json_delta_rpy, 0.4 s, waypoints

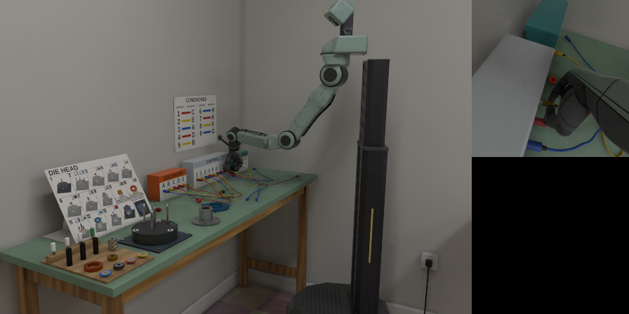R 670 -280 41, 41 14 -90, -45 -82 -34, 0, tips 21 41 129, 25 66 131, 8 54 76, -13 52 67. Base. Camera 202 2208 586, 16 -97 -18, -99 -16 0

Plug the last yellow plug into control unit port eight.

{"arm": {"position": {"x": 13.5, "y": -3.4, "z": 1.9}, "rotation": {"roll": 0.0, "pitch": 0.1, "yaw": 0.0}, "thumb": {"thumb_x": 4.8, "thumb_y": 26.4, "thumb_z": -16.0}, "index": {"index_x": 5.0, "index_y": -24.9, "index_z": -18.1}, "middle": {"middle_x": 0.0, "middle_y": 0.0, "middle_z": -0.1}, "ring": {"ring_x": 0.0, "ring_y": 0.0, "ring_z": -0.1}}}
